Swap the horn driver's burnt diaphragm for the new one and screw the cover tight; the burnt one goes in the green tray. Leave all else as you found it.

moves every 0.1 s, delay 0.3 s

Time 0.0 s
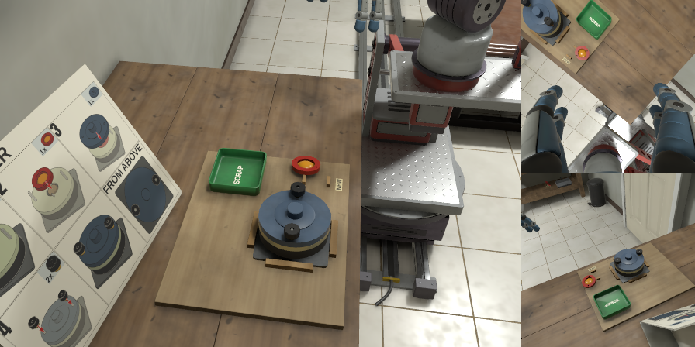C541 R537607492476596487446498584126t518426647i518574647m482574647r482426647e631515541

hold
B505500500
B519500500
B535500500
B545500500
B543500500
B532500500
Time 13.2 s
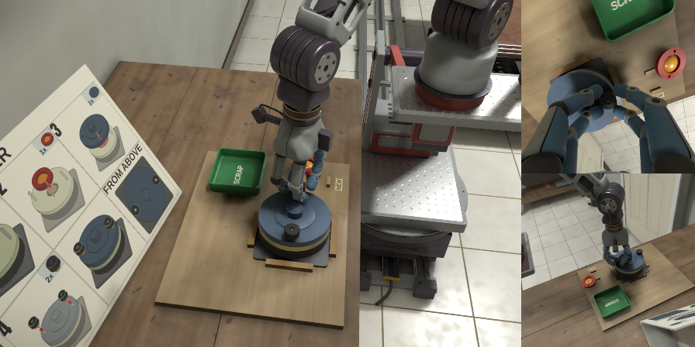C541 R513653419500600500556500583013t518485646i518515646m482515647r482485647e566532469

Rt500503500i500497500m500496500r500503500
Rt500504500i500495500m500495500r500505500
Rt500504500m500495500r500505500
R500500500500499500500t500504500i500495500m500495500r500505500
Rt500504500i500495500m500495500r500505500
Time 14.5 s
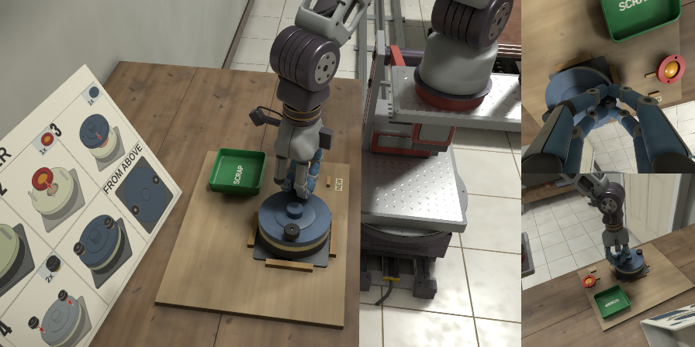C541 R513653419500600500536500593000t518494646i518505646m482505646r482494647e566532469

R500499500499439500500t500538466i500448442m500449443r500553441
R500499500500438500500t500538466
R500499500500438500500m500450443
R500499500500438500500
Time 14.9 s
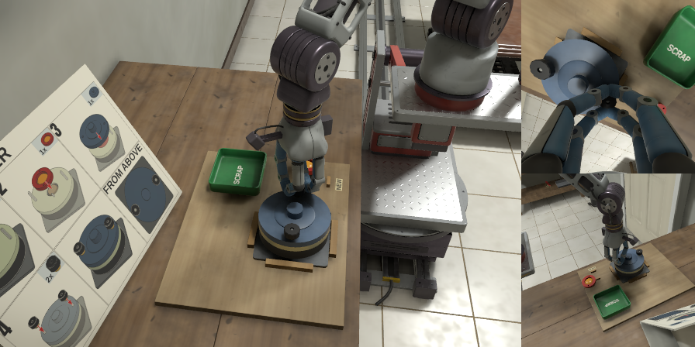C541 R513653419500600500454500589000t519497644i518505646m482503645r482494646e566532469

R500499500500439499500t500537468
R500499500500439499500
R500499500499439500500
R500499500499438500500
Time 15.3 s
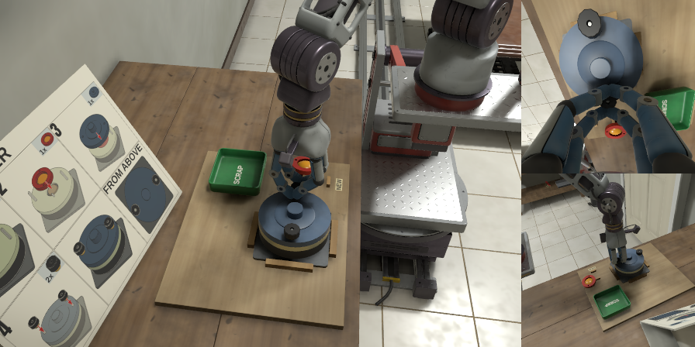C541 R513653419500600500402500522000t519498643i518506646m482502645r482494646e566532469

R500499500500438500500
R500499500500439500500
R500499500500439500500
R500499500500438499500
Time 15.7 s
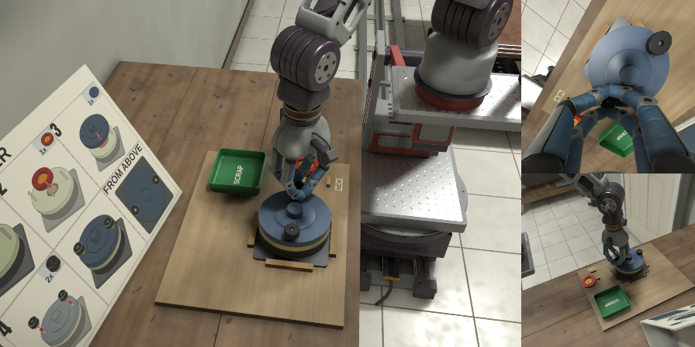C541 R513653419500600500420500440000t519498643i518506646m482502645r482494646e566532469

R500499500500438499500
R500499500499439500500
R500499500499439500500
R500499500500438500500
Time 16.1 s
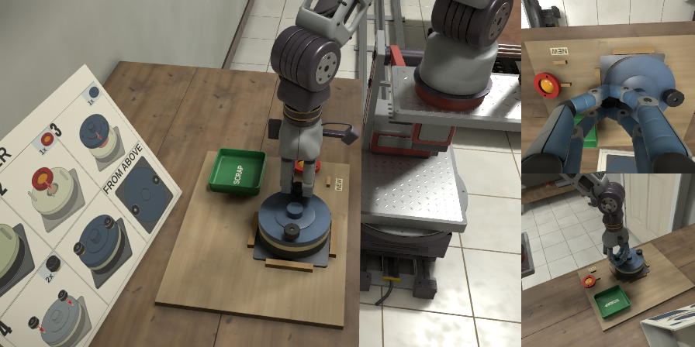C541 R513653419500600500495500400000t519498643i518506646m482502645r482494646e566532469

R500499500500438500500
R500499500499439500500
R499499500499439500500
R499499500500438500500
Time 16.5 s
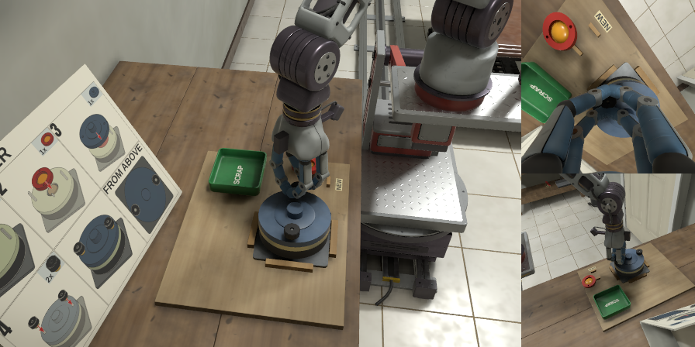C541 R513653419500600500573500431000t519498643i518506646m482502645r482494646e566532469

R500499500500441500500
R500499500500454500500
R500499500500470500500
R500500500500485500500t499535470i500448446m500451448r500552445
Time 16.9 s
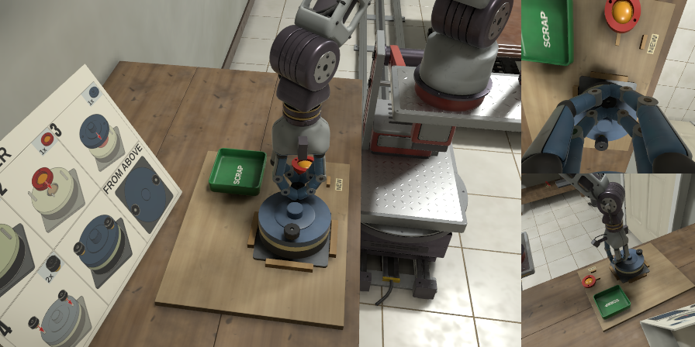C541 R513653419500600500599500511000t519498643i518506646m482502645r482494646e566532469

Rt499531476i500452455m500455457r500549454
Rt500527481i500456463m500459465r500545463
hold
Ri500457464m500459465r500544463
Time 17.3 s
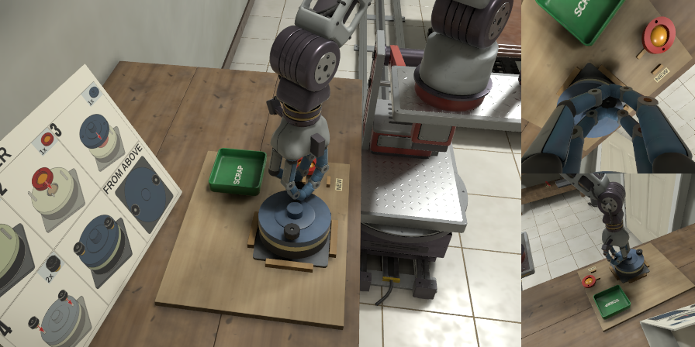C541 R513653419500600500583500556000t519498643i518506646m482502645r482494646e566532469

Rt500520488i500466476m500469477r500535475
R500499500500501500500t500503498i500488493m500491494r500512493
R500499500500508500500t500490502i500507500m500509501r500494500
R500500500500518500500t500489502i500509500m500511501r500492500
R500500500500535500500
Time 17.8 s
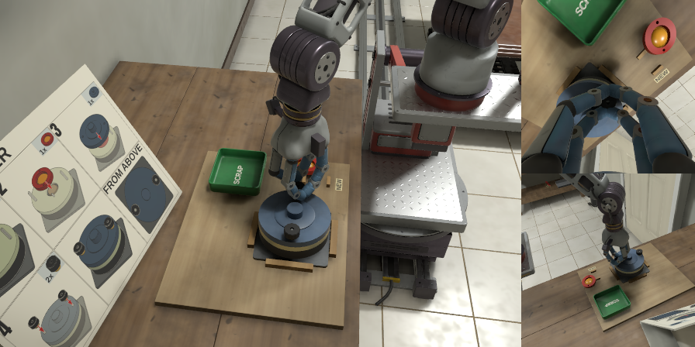C541 R513653419500600500583500556000t519497644i518506646m482503645r482494646e566532469

R500500500500551500500r500495501
R500500500500559500500
R500500500501561500500
R500500500501561500500
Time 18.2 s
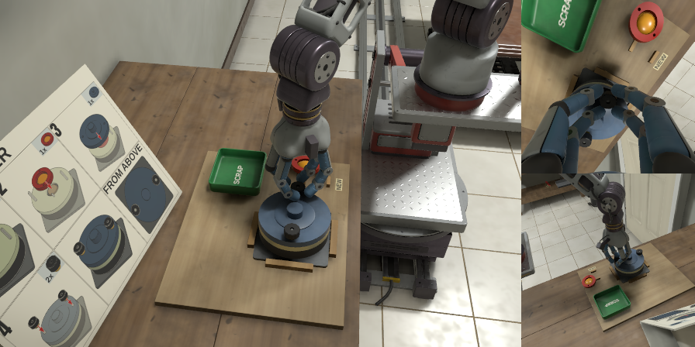C541 R513653419500600500597500524012t519486646i518513646m482513646r482487646e566532469

R500500500501561500500
R500500500500561500500
R500500500500562500500
R500500500500562500500
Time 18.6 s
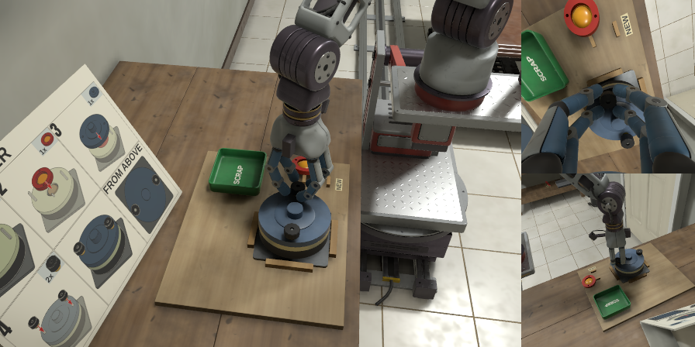C541 R513653419500600500581500442014t519485646i518515646m482515646r482486647e566532469

R500500500501561500500
R500500500501561500500
R500500500500561500500
R500500500500561500500
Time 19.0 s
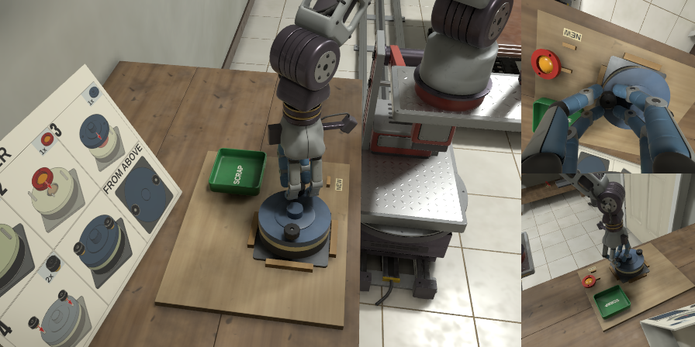C541 R513653418500600500508500400014t519485646i518515646m482515646r482486647e566532469

R500500500500561500500
R500500500501561500500
R500500500501562500500
R500500500501562500500
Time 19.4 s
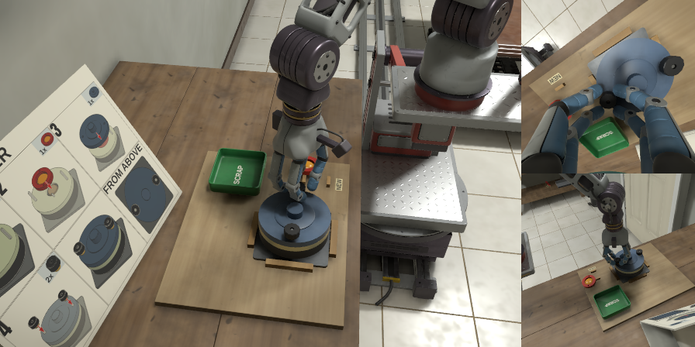C541 R513653419500600500429500429014t519485646i518515646m482515646r482486647e566532469

R500500500500561501500
R500500500500561501500
R500500500500561500500
R500500500500561500500
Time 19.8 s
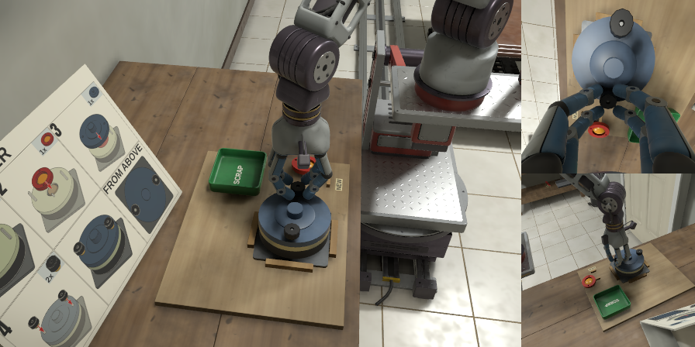C541 R513653419501600500400500509014t519485646i518515646m482515646r482486647e566532469

R500500500501561500500
R500500500501562500500
R500500500501562500500
R500500500500561500500
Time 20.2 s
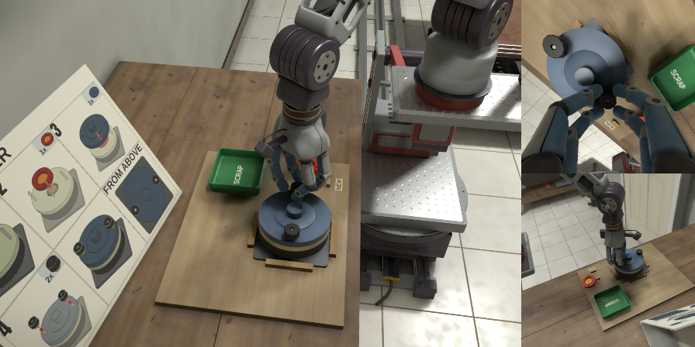C541 R513653419500600500442500581014t519485646i518515646m482515646r482486647e566532469

R500500500500558500500
R500500500500546500500
R500500500501530500500
R500500500501515500500
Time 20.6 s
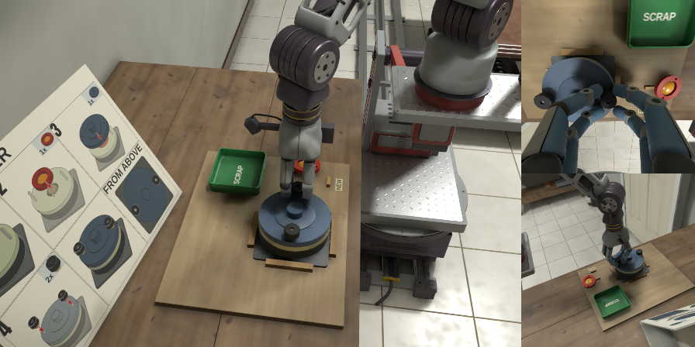C541 R513653418500600500525500597014t519485646i518515646m482515646r482486647e566532469

hold
hold
hold
Rt500503500i500497500m500497500r500504500
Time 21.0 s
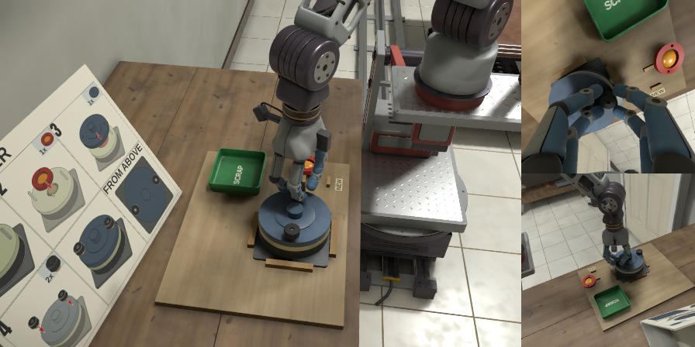C541 R513653419500600500559500581014t519485646i518515646m482515646r482486647e566532469

R500501500t500505500i500496500m500496500r500505500
Rm500496500r500506500
Rt500505500i500496500m500495500r500506499
Rt500505500i500496500m500495500r500506499
R499500500500498500500t500505500i500496500m500495500r500505500
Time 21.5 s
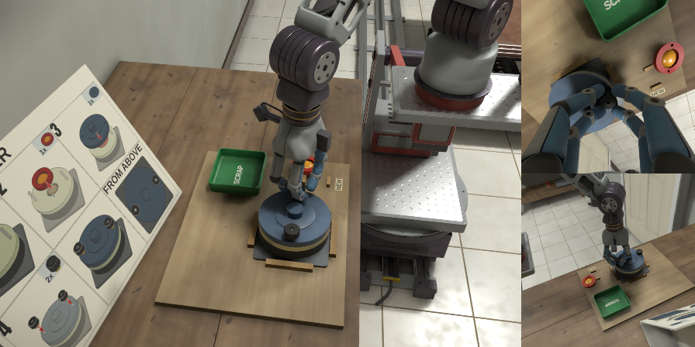C541 R513653419500600500559499581008t519489646i518512646m482512646r482489647e566532469

R499500501500492500500t500504500i500496500m500495500r500503500
R500500501500483500500i500495500m500498500
R500500500499465500500t500515492i500479488m500478487r500523487
R500500500499449500500t499531478i500457467m500457466r500544465
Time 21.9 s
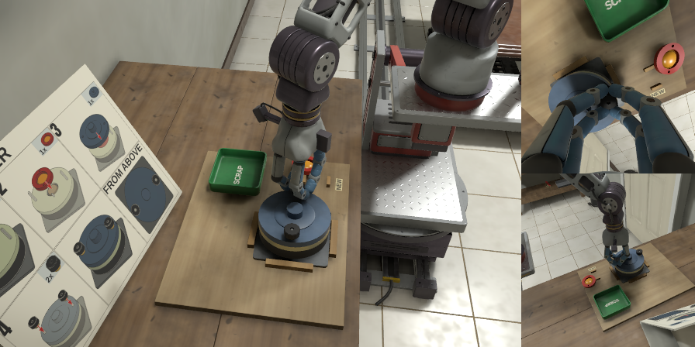C541 R513653418500600500557499582000t519494647i518508647m482508647r482494647e565532469

R500500500499441500500t499542461i500447441m500447440r500554439
R500499500500439500500m500448442
R499499500500439500500t500539465i500450445m500451446r500552441
R499499500499438500500t500538466
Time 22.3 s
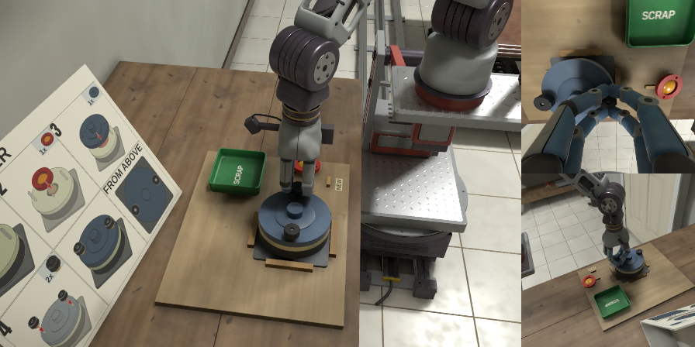C541 R513653419500600500506500600000t519498645i518504645m482502644r482497646e565532469

R499499501499438500500i500449444
R499499500499439500500
R499499500500439500500
R499499500500439500500r500553440
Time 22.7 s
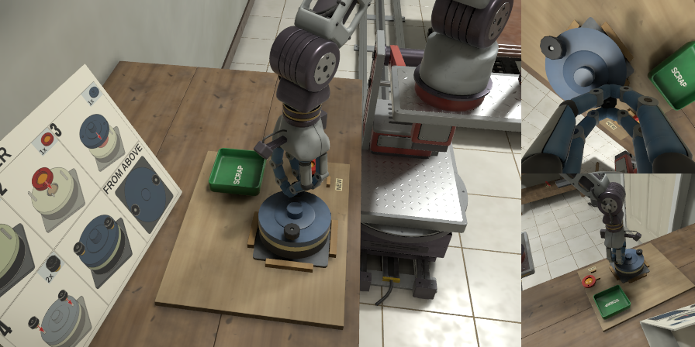C541 R513653419500600500428500569000t519499644i518505645m482502644r482496646e565532469

R499499500499438500500
R500499500499438500500
R500499500500439500500
R500500500500439500500
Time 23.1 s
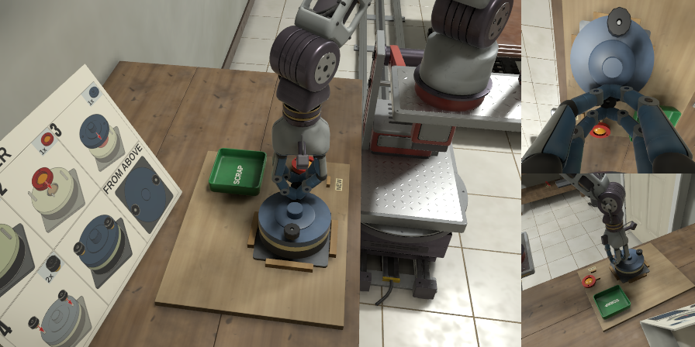C541 R513653419500600500401500490000t519499644i518506645m482502644r482495646e566532469

R500500501500439499500i500447443
R500500501500438499500
R500500501500438500500
R500500501499439500500
